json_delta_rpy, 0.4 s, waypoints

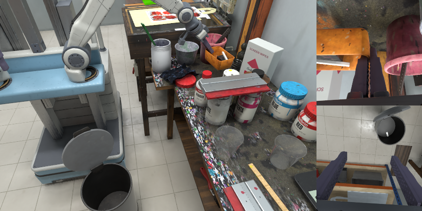R 545 11 1008, 0 0 -100, 0 100 0, 80. L 244 790 821, -7 61 -79, -98 -19 -7, 2. Camera 1087 389 1285, -73 12 -67, 18 98 -2

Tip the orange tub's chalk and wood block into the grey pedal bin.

{"right": {"position": {"x": -0.1, "y": -0.2, "z": 0.1}}, "left": {"position": {"x": 38.1, "y": -74.1, "z": 86.9}, "rotation": {"roll": 0.0, "pitch": -0.4, "yaw": -5.1}, "grip": 0.00}}
